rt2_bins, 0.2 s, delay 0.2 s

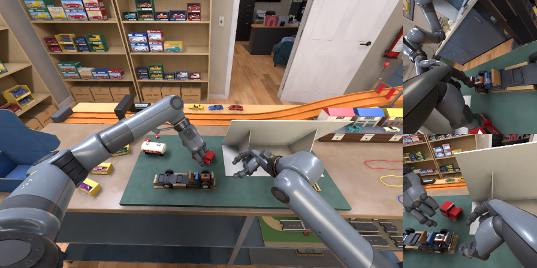R 523 12 144, -15 65 -74, 99 9 -11, 25, tips 17 18 124, 26 75 125, 6 44 75, -13 40 66. L 563 172 114, 24 -21 -95, 60 80 -2, 41, tips 17 -7 124, 27 -86 125, 6 -43 74, -13 -40 66. Base. Camera 131 25 618, 73 22 -65, 29 -96 0

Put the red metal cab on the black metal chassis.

0 128 128 128 128 128 128 190 128 128 128 128 128 128 128 128 128 128 128 128 150 134 125 112 108 170 145 128 128 128 128 128 128 128 128 128 128 128 128 128 128 128
